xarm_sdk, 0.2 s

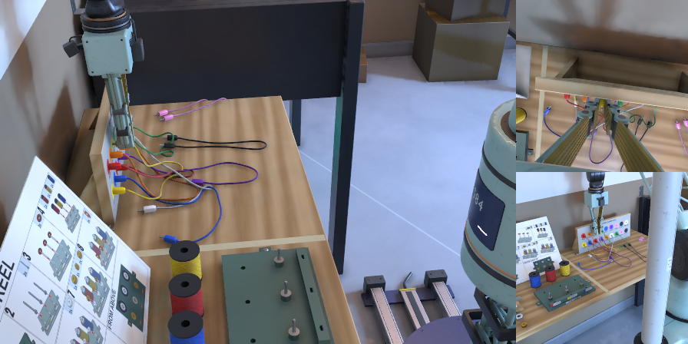R 844 -213 135, 0 0 -100, 2 -100 0, 12. Base. Camera 649 901 766, -6 -83 -56, -100 9 -2
arm.set_servo_cartesian([843.5, -212.9, 134.5, -179.9, 0.0, 1.2])
arm.set_gripper_position(60)
base.move(0.0, 0.0, 0.0)

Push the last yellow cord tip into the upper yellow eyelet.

arm.set_servo_cartesian([849.5, -212.5, 134.5, -180.0, -0.1, 1.1])
arm.set_gripper_position(1)
base.move(0.0, 0.1, 0.0)
